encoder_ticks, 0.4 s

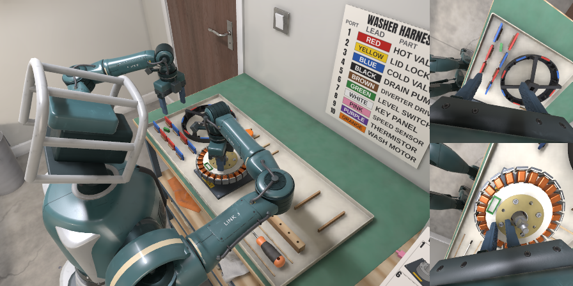R joints 94 0 -86 85 -86 94 133, 401 89 97, -1 0 -100, 74 67 0, 17. L joints 133 75 -122 103 -77 98 130, 403 409 154, -1 -1 -100, 97 25 -1, 80. Torso joints 335. Base. Camera 19 -561 878, 36 65 -67, 83 -55 -7
3121,2044,1067,3012,1073,3119,3561,17,3566,2896,660,3217,1175,3159,3530,80,335,0,0,2048

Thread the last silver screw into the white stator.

3112,2044,1078,3018,1061,3123,2928,18,3566,2896,660,3217,1175,3159,3530,80,335,0,0,2048
